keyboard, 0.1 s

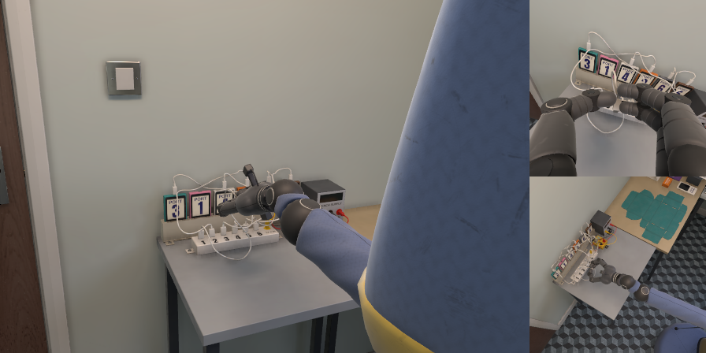R -52 427 1085, -41 37 83, 83 -22 51, 2, tips 0 -14 158, 15 8 159, -15 14 160. Base. Camera 602, 1 31 95, 100 -4 0

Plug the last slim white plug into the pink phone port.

> a13 r3 w10 i2 j2 x2
